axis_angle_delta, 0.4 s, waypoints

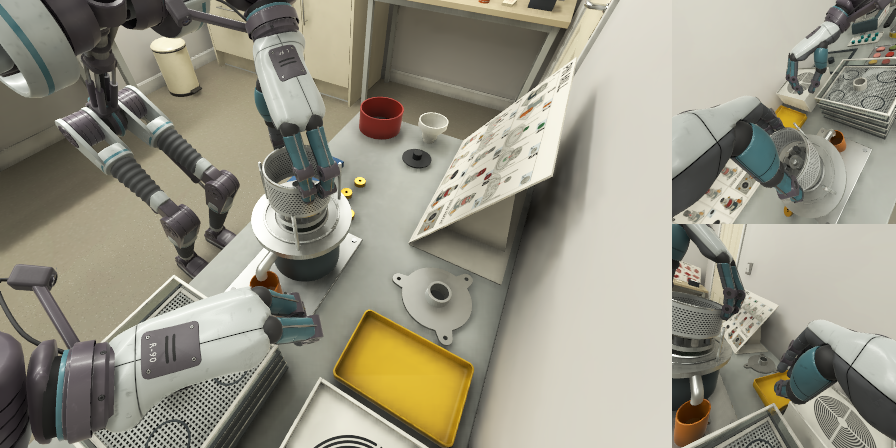R 857 -357 180, 15 46 -87, 69 58 43, 15, tips 21 40 153, 30 76 154, 6 75 154. L 748 -162 234, 1 0 -100, -87 50 -1, 97, tips 21 4 154, 30 -114 155, 6 -114 155. Base. Camera 978 -442 540, -31 55 -77, 86 50 1

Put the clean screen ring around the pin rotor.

right position: 0.0 0.0 0.0; gripper: 1.5; thumb: 0.0 0.0 0.0; index: 0.0 0.0 0.0; middle: 0.0 0.0 0.0
left position: 0.0 -0.1 -0.6; gripper: 8.2; thumb: 0.0 -1.1 0.2; index: -0.1 0.9 0.0; middle: 0.0 0.3 0.0
base: 0.0 0.0 0.0
